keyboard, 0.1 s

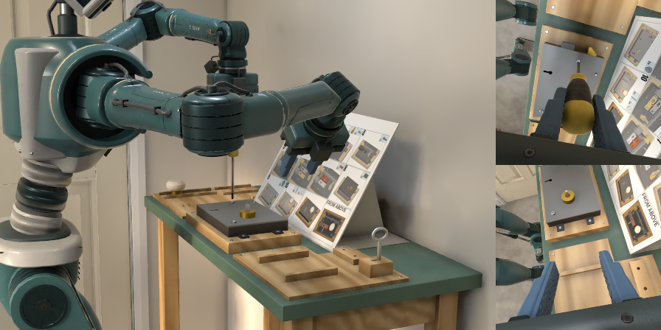R 97 285 1402, -26 74 62, 92 0 39, 48. L -34 251 1722, 0 100 -2, 91 0 42, 29. Base. Camera 477, 0 20 98, 100 0 0

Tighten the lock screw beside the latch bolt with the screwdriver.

L> f2 x27
